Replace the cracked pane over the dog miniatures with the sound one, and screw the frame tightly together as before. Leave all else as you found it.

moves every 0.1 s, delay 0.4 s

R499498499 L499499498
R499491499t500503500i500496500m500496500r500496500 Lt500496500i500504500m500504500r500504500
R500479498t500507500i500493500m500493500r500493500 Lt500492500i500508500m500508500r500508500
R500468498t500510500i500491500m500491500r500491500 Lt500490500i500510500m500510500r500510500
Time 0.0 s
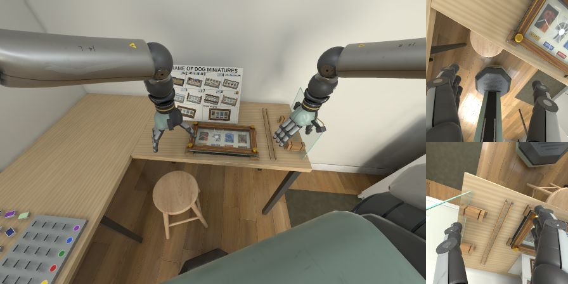C550 R587625365500600500405500468126t500425645i523574647m500574647r477574647e617522304 L463615350500600500595500533126t500576645i523426647m500426647r477426647e422519291 E481549

R499460499t500510500i500490500m500490500r500490500 Lt500490500i500510500m500510500r500510500
R499463499t500509499i500490499m500490499r500490499e490477495 L500498499t500491500i500510500m500510500r500510500
R500472498t500507499i500489499m500489499r500489499e489478496 Lt500492500i500510500m500510500r500510500
R500483498t500506500i500490500m500490500r500490500 L499499499t500494500i500511500m500511500r500511500
Rt500506500i500490500m500490500r500490500 Lt500494500i500511500m500511500r500511500
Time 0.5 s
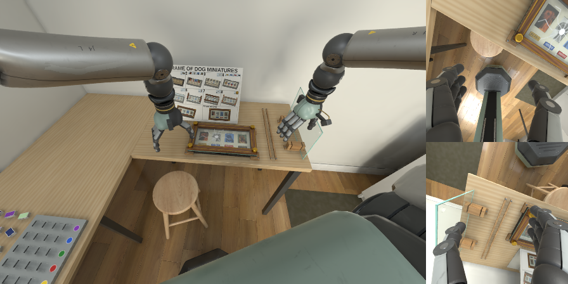C550 R587615365500600500405500468114t500433646i523565647m500565647r477565647e617519302 L462615350499600500595501533114t500567645i523436647m500436647r477436647e422519291 E481549

Rt500507500i500489500m500489500r500489500 Lt500493500i500511500m500511500r500511500
Rt500509500i500488500m500488500r500488500 Lt500492499i500511500m500511500r500511500
Rt500510500i500488500m500488500r500488500 Lt500491499i500512500m500512500r500512500
Rt500510500i500488500m500488500r500488500 Lt500491500i500512500m500512500r500512500
Rt500510500i500488500m500488500r500488500 L499499498t500490500i500512500m500512500r500512500
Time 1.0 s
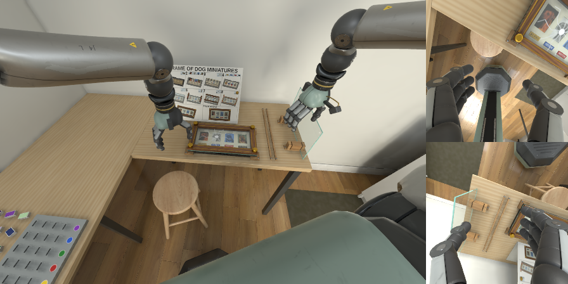C550 R587604365499600500405500468088t500443645i523549647m500549647r477549647e614511299 L463614350500600500595501533087t500557646i523452647m500452647r477452647e422519291 E481549

R499497498t500510499i500488500m500488500r500488500 L499498497t500490500i500511500m500511500r500511500
R499497497t500509500i500495500m500495500r500495500 L499498497t500490500i500505500m500505500r500505500
Rt500510500i500495500m500495500r500495500 Lt500490500i500505500m500505500r500505500
Rt500511500 Lt500489500
R499499499t500512500i500498500m500498500r500498500 Lt500488500
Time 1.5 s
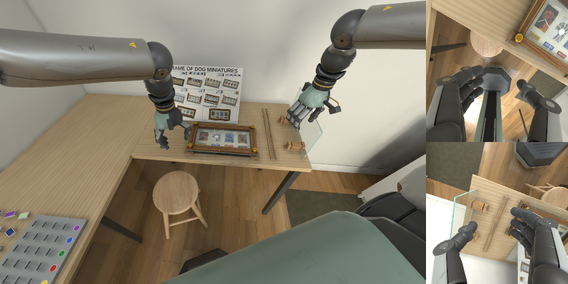C550 R587604365499600500405500468058t500455645i523531647m500531647r477531647e614511299 L463614350500600500595501533058t500545645i523469647m500469647r477469647e422519291 E481549

Rt500508498i500495499m500495499r500495499 Lt500492498i500506499m500506499r500506499
Rt500501500i500499500m500499500r500499500 Lt500499500i500501500m500501500r500501500 B503500495
Rt500502500i500501500m500501500r500501500 Lt500498500 B510498482
Rt500506499i500498500m500498500r500498500 Lt500498500i500498500m500498500r500498500 B520497466
Rt500500501i500501500m500501500r500501500 B528495452
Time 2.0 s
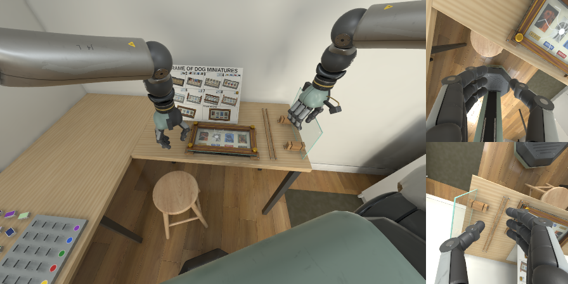C550 R586604365499600500405500468035t500471645i523524646m500524646r477524646e614511299 L462614350500600500594501533035t500529645i523476647m500476647r477476647e422519291 E481549

Rt500501500 B534493441
Lt500499500 B538492435
B539492432
B538493433
B535493438
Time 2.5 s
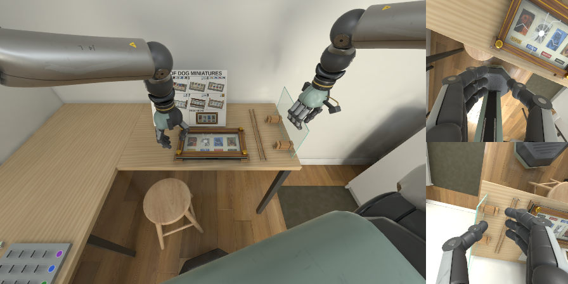C550 R587604365500600500405500468032t500474645i523523646m500523646r477523646e613511300 L463614351500600500595500533034t500527645i523476647m500476647r477476647e421519288 E481549

B529494448
B521496462
B513498477
hold
hold
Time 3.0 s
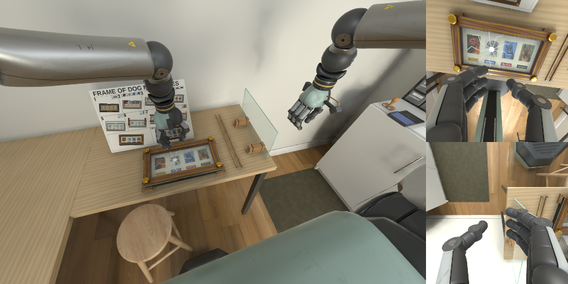C550 R587604364499600500405499468033t500474645i523524646m500524646r477524646e613511298 L463614350500600500595501533033t500526645i523476647m500476647r477476647e421519287 E481549

hold
hold
hold
hold
hold
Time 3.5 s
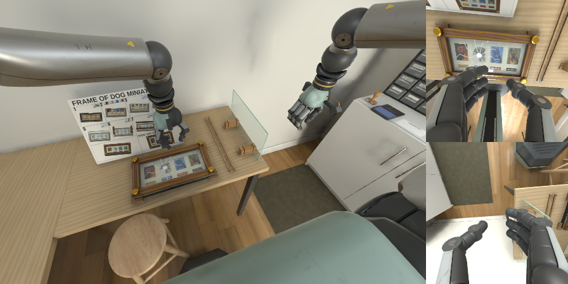C550 R586604364499600500405500468033t500474645i523524646m500524646r477524646e615511298 L462614349500600500594500533033t500526645i523476647m500476647r477476647e421519291 E481549

hold
hold
E512503
E538509
L500500499 E567515
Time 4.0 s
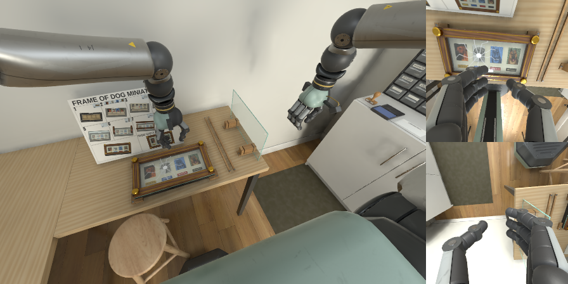C550 R586604365499600500405499468033t500474645i523524646m500524646r477524646e614510298 L462614350499600500595501533033t500526645i523476647m500476647r477476647e422519291 E481549

E582519
E575517
E549512
hold
R499499499
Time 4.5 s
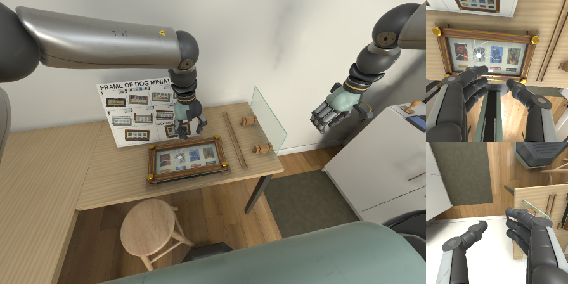C552 R609603348499600500401499485033t500474645i523524646m500524646r477524646e625510278 L484614355499600500599501515033t500526645i523476647m500476647r477476647e434518305 E491551

hold
hold
hold
hold
hold
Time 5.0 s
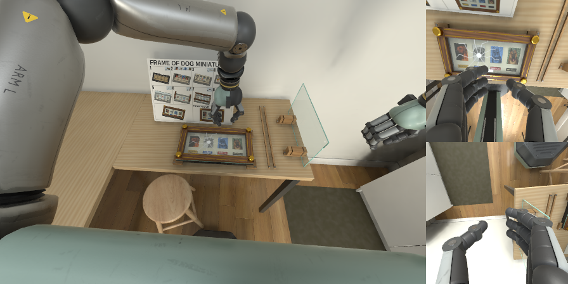C555 R632602322500600500400500507033t500474645i523524646m500524646r477524646e632509251 L512612356499600500600501494033t500526645i523476647m500476647r477476647e452517318 E504554

hold
R500498498500501500500
R500498497501503501500
R501498496501504501500
R502498494501505502500
R502497494501506502500e502501494
R502498493501507502500e501500495
R502498493502508503500e503503492
R501498493502509504500e505506489
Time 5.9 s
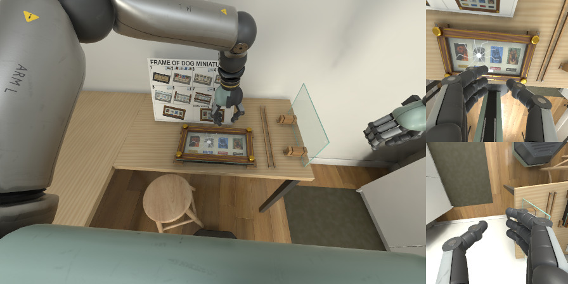C555 R633602321498600501401498512033t500474645i523524646m500524646r477524646e633510249 L512612356499600500600501494033t500526645i523476647m500476647r477476647e452517318 E504554

R501498492502509504500e505507489
R501499491502510505500e506508489
R499500491501512506500e506509488
R498501492501512506500e506511488
R496502493502512507500e507514486
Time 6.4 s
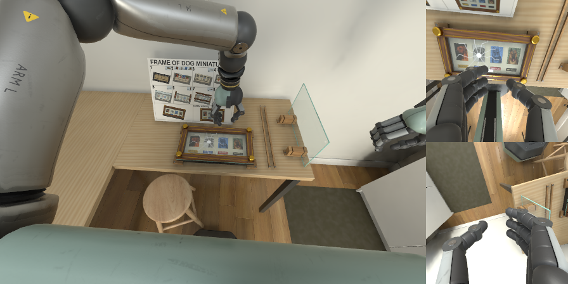C555 R634601318492600505404491526033t500474645i523524646m500524646r477524646e635511243 L512612356500600500600500494033t500526645i523476647m500476647r477476647e452517318 E504554

R494502493502512508500e507515487
R492503494501512509500e507516489
R489503495500513509500e507519490
R486504497500512510500e506519492
R483504498500512511500e506521492
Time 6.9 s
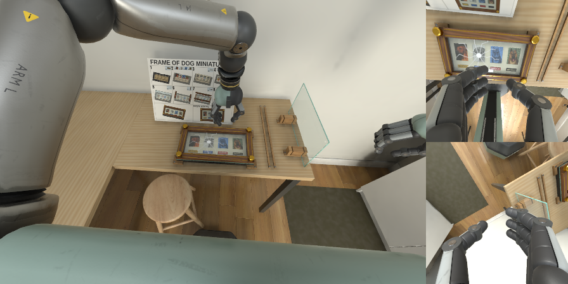C555 R633602315481598511414478546033t500474645i523524646m500524646r477524646e639518234 L512612356500600500600500494033t500526645i523476647m500476647r477476647e452517318 E504554

R480504500500511512500e506524494
R477504502499510512500e506525497
R474503504498510513500e505527502
R471501506498509513500e504527504
R468500508497508513500e504530508
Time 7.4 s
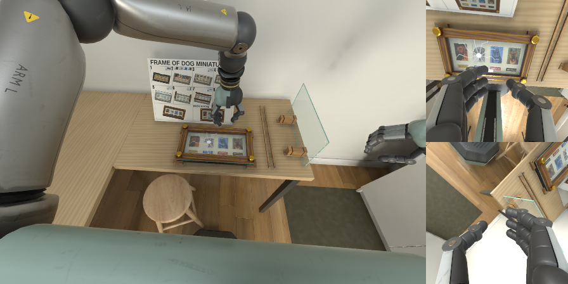C555 R624605314464591518435461565033t500474645i523524646m500524646r477524646e643531227 L512613356500600500600500494033t500526645i523476647m500476647r477476647e452517318 E504554

R465498509497506513500e503529511
R463495510497505512500
R460493511496504512500
R458490511495503512500e500525523 Le502501500
R457488511494501511500e499521526
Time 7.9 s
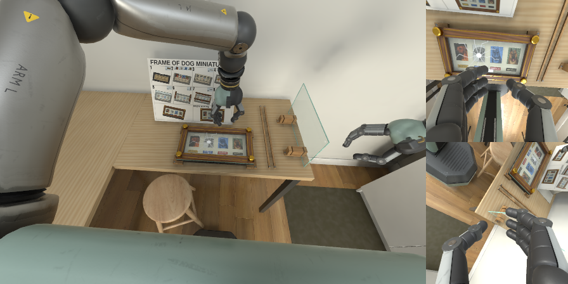C555 R610606319447582520455452576033t500474645i523524646m500524646r477524646e645542228 L512612356499600500600501494033t500526645i523476647m500476647r477476647e452517318 E504554

R456485511494500509500e496517528
R455484508494499507500e496512529
R455483506493499506500e495509531
R456481505493498505500e493505532
R457480503493497503500e492498533
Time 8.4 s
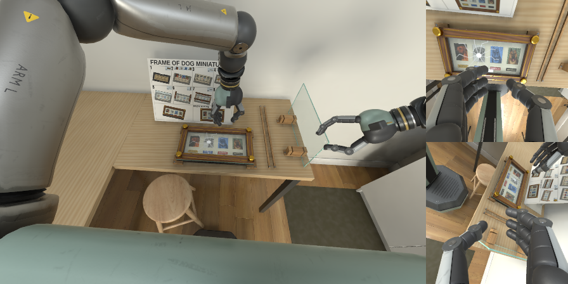C555 R587601325432571516469452582033t500474645i523524646m500524646r477524646e646554237 L512612356499600500600501494033t500526645i523476647m500476647r477476647e451517318 E504554

R459479500492497501500e491493534
R460479498492497500500e489492533
R462480496493497498500e489486531
R465481494493497496500e487481530
R468481492494498494500e488479528
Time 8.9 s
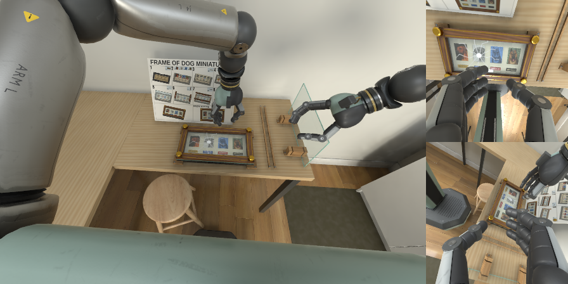C555 R563591328426567503469462587033t500474645i523524646m500524646r477524646e643557254 L512612356499600500600501494033t500526645i523476647m500476647r477476647e452517318 E504554

R471483491494499493500e486477525
R474485491494499492500e485474524
R478486490495500490500e484471521
R481487490496501489500e483470518
R484489490496502489500e483468514
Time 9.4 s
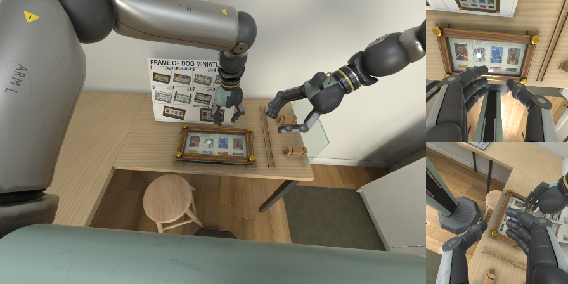C555 R543580325432573489463478590033t500474645i523524646m500524646r477524646e635546273 L512613356499600500600501494033t500526645i523476647m500476647r477476647e452517318 E504554

R487490490497503488500e483467511
R491491491498504487500e482467509
R493492491498505487500e482468506
R495492492498506488500e482468503
R498493493499506488500e483469500
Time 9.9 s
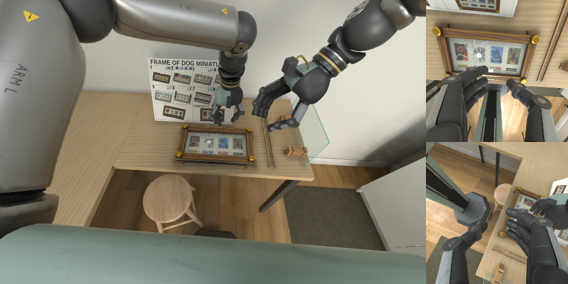C555 R535575320447583485462493592033t500474645i523524646m500524646r477524646e628532280 L512612356499600500600501494033t500526645i523476647m500476647r477476647e452517318 E504554

R500493494500506488500e483470498
R501493495501507488500e483471497
R502493495501508489500e484473495
R503494496501508490500e485476494
R504494496502507490500e485477493
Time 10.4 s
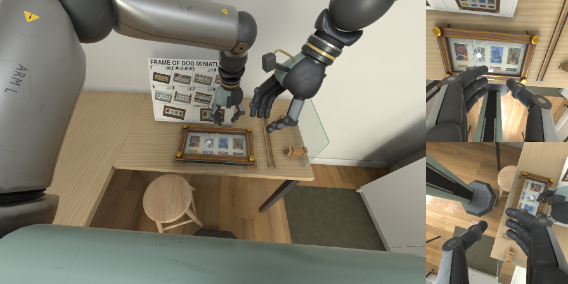C555 R533571317466593487472503596033t500474645i523524646m500524646r477524646e619514282 L512612356499600500600501494033t500526645i523476647m500476647r477476647e452517318 E504554

R505494497502507491500e486479493
R505494497502507492500e487481493
R505494498502506493500e488483493
R505495498502506494500e489486493
R504495498502506494500e490488494
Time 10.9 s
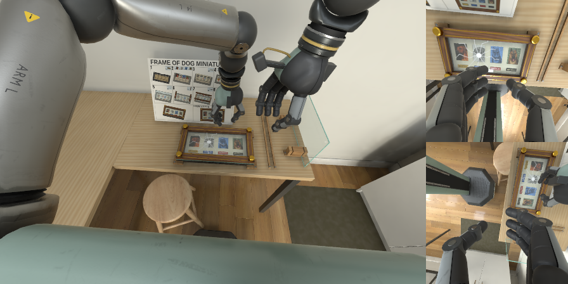C555 R536568315484599493487505599033t500474645i523524646m500524646r477524646e611500278 L512612356499600500600501494033t500526645i523476647m500476647r477476647e452517318 E504554

R503495498502505495500e491490495
R503496498501504496500e493492496
R503497498501503497500e494493497
R502498499501502498500
R500498499
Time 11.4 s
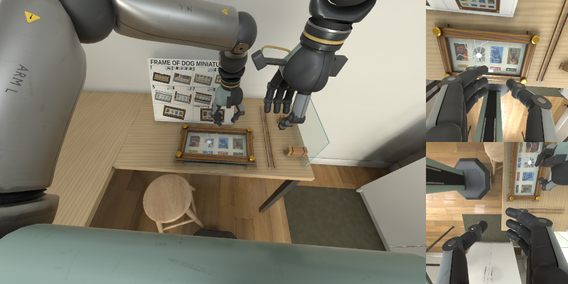C555 R539565315496600498500502600033t500474645i523524646m500524646r477524646e605491273 L512613356499600500600501494033t500526645i523476647m500476647r477476647e452517318 E504554

hold
R499499499500500499500
hold
hold
R499511502501499500500 L490502496500505500500
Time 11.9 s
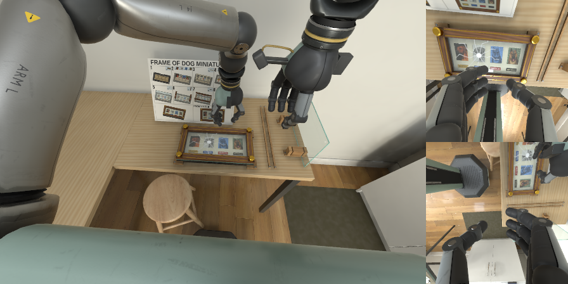C555 R541564315499600500504500600033t500474645i523524646m500524646r477524646e603488271 L512613356499600500600501494033t500526645i523476647m500476647r477476647e452517318 E504554

R499524505501498500500 L481506493500511500500
R499534508500496500500 L474510491500515500500
R499540510501495501500e501516518 L468512490500518500500
R498543510501495501500e499514516 L465513488500520500500
R498542509501496500500 L465512487501520500500
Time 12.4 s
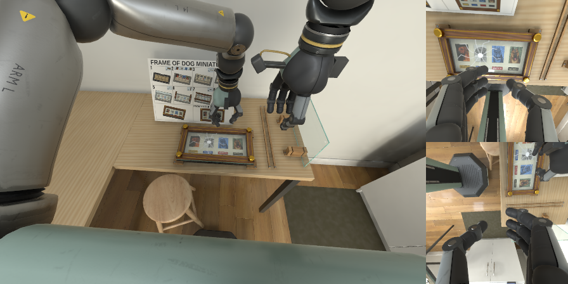C555 R541568316500600500503500600033t500474645i523524646m500524646r477524646e603489273 L509614356499600500599501488033t500526645i523476647m500476647r477476647e451517318 E504554

R499542510501496500500 L465512487501520500500
R500542511501495501500 L465513488500520501500
R500543511501495501500e496520520 L465514488500520501500
R500543511502496500500 L466513488500520500500
R499542510502496500500 L465512487500520500500
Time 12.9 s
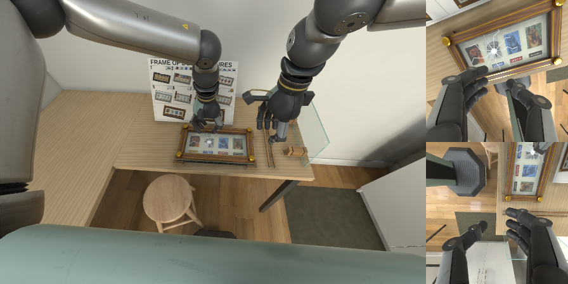C555 R541591322500600501495499600033t500474645i523524646m500524646r477524646e604498283 L492620350499600501589501454033t500526645i523476647m500476647r477476647e435515318 E504554

R499542510501495500500 L465513487501520501500e470510495
R500542510501495500500 L466513488501520501500e470512495
R500541510501496501500e498531517 L468513489500519501500
R501538509501497501500e502537515 L476513492500515500500
R501532506502497500500e501533512 L485515494500509500500
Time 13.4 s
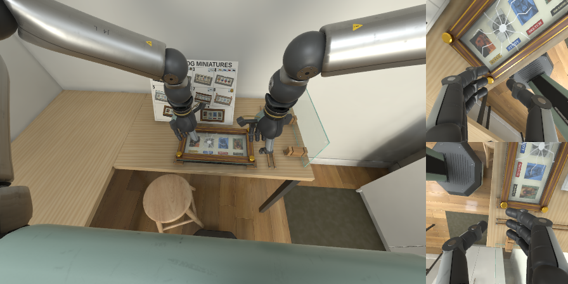C555 R541615329500600502486498599033t500474645i523524646m500524646r477524646e602510295 L473628343499600502564502424033t500526645i523476647m500476647r477476647e420515315 E504554

R501526502e498523509 L493516496500504500500
R500520500e498514506 L498514498
R500511499 L500508499
hold
hold
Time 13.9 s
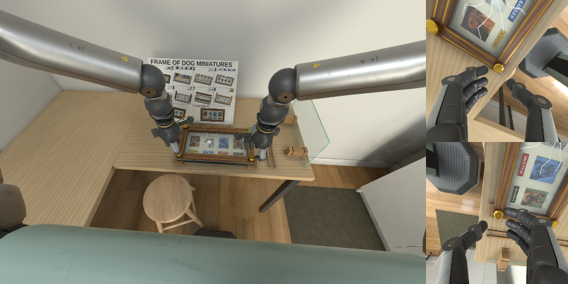C555 R542636334500600503478497598033t500474645i523524646m500524646r477524646e601527303 L460637339499600502542503409033t500526645i523476647m500476647r477476647e407520312 E504554

hold
L500500499
L500500499
hold
hold
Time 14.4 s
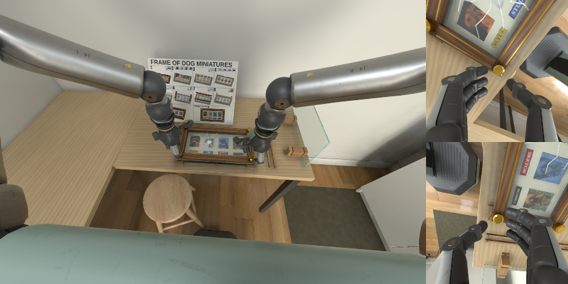C555 R542640334500600504478496598033t500474645i523524646m500524646r477524646e600531305 L460640339499600503542503409033t500526645i523476647m500476647r477476647e407522313 E504554

R501499499 L501499499
L502499499
R501500499
hold
hold
hold
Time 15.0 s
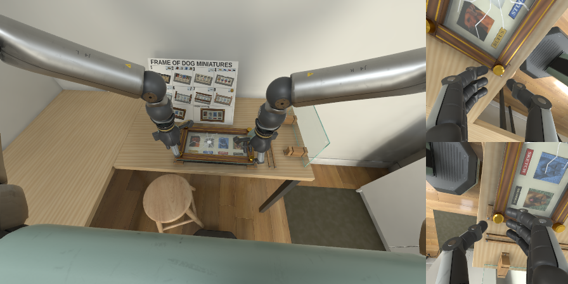C555 R542640334500600504478496598033t500474645i523524646m500524646r477524646e600530305 L460640339499600503542503409033t500526645i523476647m500476647r477476647e407522313 E504554

R500505499 L500505499
R499512500 L501512499500501501500
R499515501499500500500e498516505 L501514498
R499514502e501520504 L501514499
R499513501e502519503 L501513499
R499511500e498511503 L501511498501500500500
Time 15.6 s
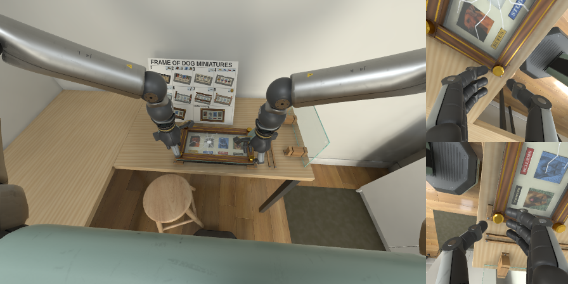C555 R542641334500600504478496598033t500474645i523524646m500524646r477524646e600531305 L461641339499600503542503409033t500526645i523476647m500476647r477476647e408523314 E504554

R500506499 L501506498
hold
R500504498499501501500m500502501r500502501 L500501499
Rr500502501
Rt500501500i500499500m500501501r500501501 Lt500499500i500501500m500501500r500502500
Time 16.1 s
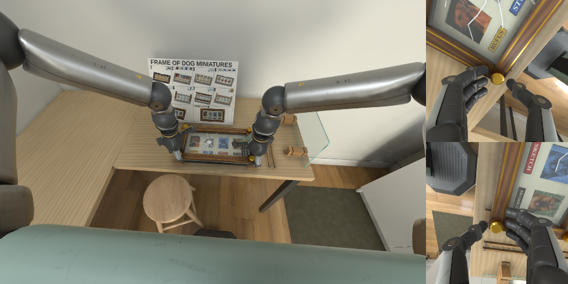C555 R541648335500600503478497598032t500474645i523524646m500523646r477523645e600539307 L461649338498600503541503409033t500526645i523476647m500476647r477476647e410528316 E504554

R499500497499499500500t500505500i500495500m500497501r500497501 L500499499t500495500i500505500m500505500r500505500
R498497497t500508500i500492500m500494501r500494501 L500497499499499500500t500492500i500508500m500508500
R498497498499499500500t500505500i500496500m500496501r500491501 Lt500496500i500504500m500504500r500505500
R499498498499498500500t500505500i500495500m500495500r500496500 L500498498500499500500t500496500i500504500m500504500r500505500
Rt500505500i500496500m500495500r500496500 L500498498500499500500t500496500i500504500m500505500r500505500
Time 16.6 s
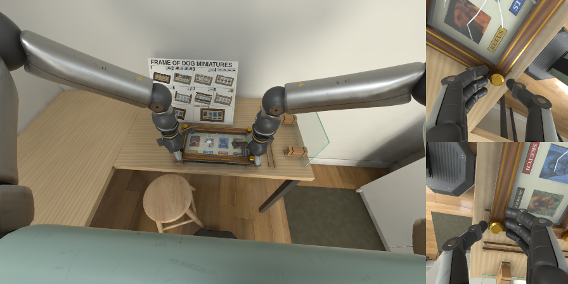C555 R542649336499600504479496598031t500474645i523524646m500523646r477523645e600539307 L461649339498600504541504409033t500526645i523476646m500476646r477476647e410528317 E504554

R500499499500499501500t500503500i500499500m500498500r500499500 L501498499500498500500t500498500i500501500m500501500r500500499
R500499499500498501500t500507497i500497499m500496498r500496499 L501499499500498500500t500493498i500502499m500504499r500502499
R500499499500497500500t500509496i500497498m500495497r500496498 L501500499500497500500t500489495i500504498m500506497r500504498
R501499499500491500500m500495498 L501499499500491500500m500507497e496508501
R501499499501483500500t500510497i500496499m500493498r500495499 L501499499500483500500t500489496i500505499m500510497r500505499e493514501
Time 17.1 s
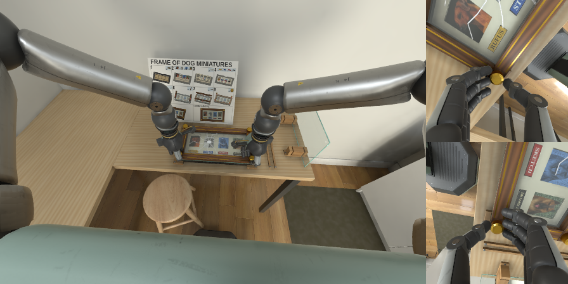C555 R541648335500600503477497597019t500481645i523516646m500517647r477516646e599538307 L461648338498600503542503409021t500519645i523483646m500481647r477483647e410527316 E504554

R501499498501468500500t500511496r500495499 L502499498501468500500t500489496i500505499m500511497r500504499
R502498497501454500500t500511496i500497500m500492498e497490500 L502498498501454500500t500487495m500512496r500504499
R503499497501447501500t500513495i500497499m500491497r500494498 L503499498500447500500t500486494i500506498m500512496r500503499
R503499498501446501500t500514494i500497499m500490497r500493497e495490500 L503499499500446500500t500492497i500503499m500510497r500499500
R503499499501447500500e498496500 L503499499500447500500t500492497i500504499r500499501
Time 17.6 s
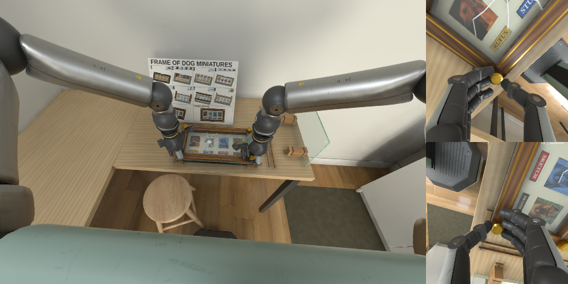C555 R541648334499600503457497590015t500484644i523512645m500516646r477513646e600537306 L462648338498600502561503421017t500516643i523487645m500481647r477488645e408532316 E504554

R503499500501447500500t500512495i500499500m500491497 L503499499500447500500t500490496i500505498m500511496
R503499501501446501500r500494498e501502500 L503499500499446500500t500491496i500504498
R502498501501446501500t500511496i500501500m500492497e501502500 L503499500499446500500t500491497m500510497
R501499502501446501500t500510496r500495498 L502499500500447500500t500492497i500503499m500509497
R501499503501446501500e496502502 L502499501500447500500t500490496i500504498r500501499e499507501
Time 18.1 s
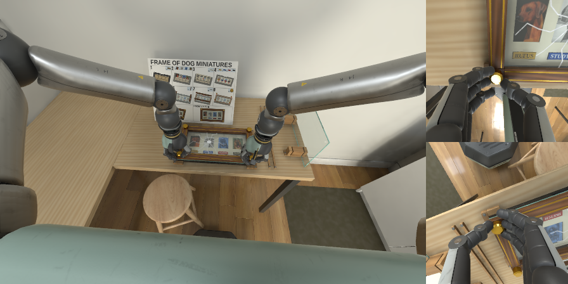C555 R543648333497600500403497524013t500484644i523508644m500516646r477513646e599534306 L463648338497600500600503497016t500515644i523487645m500482647r477490644e407537317 E504554

R500498503501446501500t500509496 L501499501500447500500t500488495i500505498m500510497e499503500
R499499503501446501500e496503503 L501499501500447500500t500487494i500506498r500502499
R498499503502446501500t500510496 L500499501500447500500
R497499502501447501500e493501504 L500499502500447500500t500486494i500507498m500512496r500502499
R497499502501447500500t500511496m500491497r500494498e493501504 L499499501500447500500
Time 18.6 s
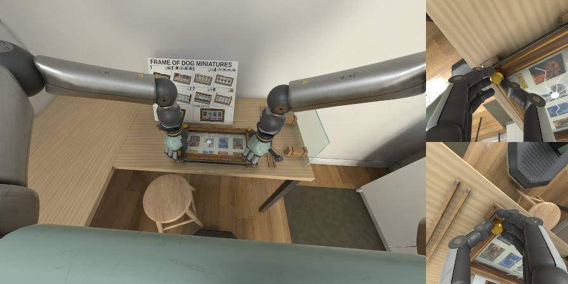C555 R545648334498600497429497430014t500484644i523509644m500516646r477513646e599533306 L465648338498600497555503584016t500516644i523487645m500482646r477490645e406542317 E504554

R496499502501446501500r500493498 L499499501500446500500r500501500
R495499501501446501500e495502503 L499499500500447500500e494509498
R495499500501446501500 L499499500500447499500
R495499499501447501500e494502503 L498499499500447499500t500487495i500506498m500511497
R495499498501447500500t500509496r500494497e494501503 L498499498500447500500
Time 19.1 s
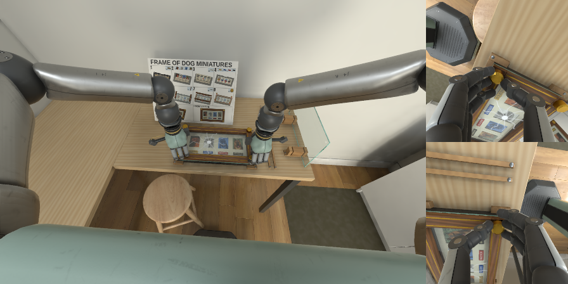C555 R545648336501600497522497402014t500484644i523509644m500516646r477513646e597533307 L464648340501600497458503591015t500515644i523487645m500483647r477492643e402546315 E504554

R495499497501446501500t500508497i500501501m500491497e494497502 L499499498500447500500t500488495m500510496r500499500e497504499
R496499497500446501500r500494498e496501502 L499499497500447500500i500505498m500510496e498501499
R496499497500446500500e496500502 L499499497500446500500t500489496m500509497r500498501e500496500
R497499497501450501500m500492497e499504501 L500499497500451500500i500504498e502494500
R499499497501469501500t500507497 L501499498500470500500t500490496
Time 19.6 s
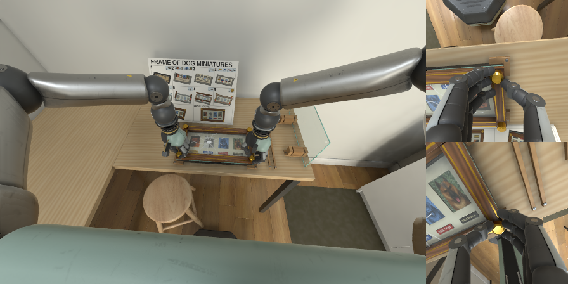C555 R544648337503600500594497467014t500485644i523509644m500516647r477514646e594533308 L463648341503600500401503512015t500516644i523488645m500483647r477493644e398551313 E504554

L502499499500489500500m500509497
R501500498500498500500r500495498 L503499499
Rm500493498
Rt500506498i500501500
Rt500505498m500495498r500496498 Lt500492497i500503499m500507498
